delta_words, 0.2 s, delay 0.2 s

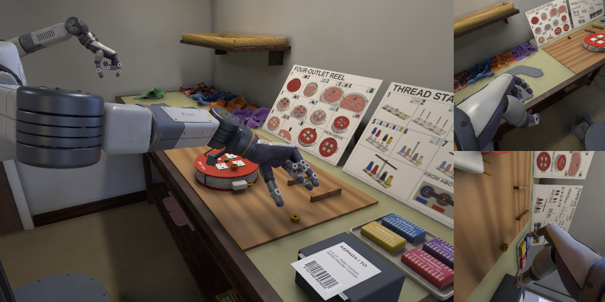R 153 340 571, 52 63 -58, 74 1 67, 96, tips 15 -12 123, 23 103 125, 6 106 125, -10 40 66, -21 39 60. L -481 195 1263, 10 93 -36, -95 -2 -32, 27, tips 15 -14 124, 21 -77 125, 6 -34 76, -9 -32 67, -20 -34 61. Base. Camera 1225, 0 39 92, 100 0 0

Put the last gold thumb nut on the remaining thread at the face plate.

R right 8 down 4 near 2 tipaway 6 ccw 2 tipleft 6 close 24t500519501i500490500m500485500r500500499l501500499 L close 1t500500500i500500500m500500500r500500501l501500501
